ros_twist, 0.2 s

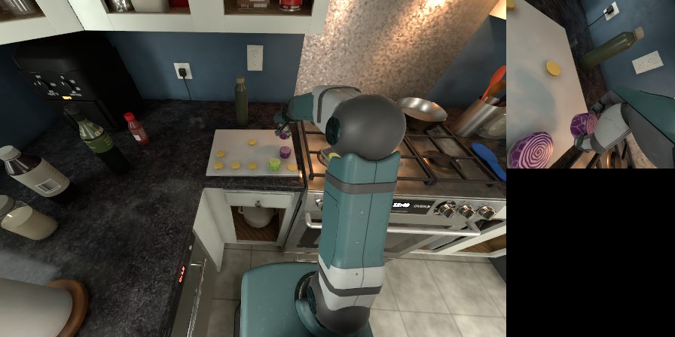R 681 36 1002, 15 -29 -95, 89 45 0, 27, tips 15 17 124, 16 74 125, 6 44 65. Base. Head 0 50. Camera 17 173 1539, 64 0 -77, 0 -100 0

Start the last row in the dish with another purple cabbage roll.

twist: {linear: {x: -0.030, y: -0.072, z: 0.189}, angular: {x: 0.00, y: -0.01, z: -0.13}}
gripper: {position: 0.012}
thumb: {thumb_x: 0.000, thumb_y: 0.000, thumb_z: 0.000}
index: {index_x: -0.002, index_y: -0.007, index_z: -0.001}
middle: {middle_x: 0.000, middle_y: 0.005, middle_z: -0.002}
cmd_vel: {linear: {x: 0.000, y: 0.000}, angular: {z: 0.00}}
head: {pan: 0.00, tilt: 0.00}
